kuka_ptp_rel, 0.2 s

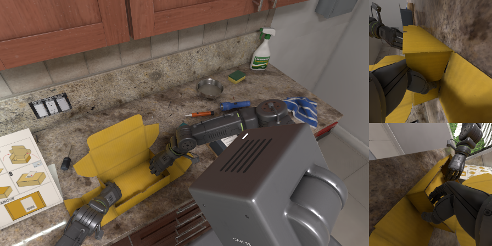R joints 80 42 -105 102 82 -36 -40, 498 -87 48, 31 -9 -95, -6 99 -11, 29, tips 12 19 104, 18 60 105, 3 60 105, -10 60 102, -23 63 92. L joints 43 51 -73 106 37 -24 -36, 531 125 24, 71 3 -70, -4 100 0, 0, tips 13 -35 104, 17 -45 105, 5 -44 104, -11 -43 101, -24 -42 92. Torso joints 837. Base. Camera 43 165 868, 55 -42 -73, -57 -82 4

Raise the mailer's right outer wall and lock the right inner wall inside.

R: PTP_REL {A1 4.02, A2 2.56, A3 1.71, A4 3.39, A5 3.56, A6 -3.08, A7 2.20}
R: GRIP(27.2)
R: SET_thumb({thumb_x 0.4, thumb_y 2.9, thumb_z 0.5})
R: SET_index({index_x 0.5, index_y -1.7, index_z 0.0})
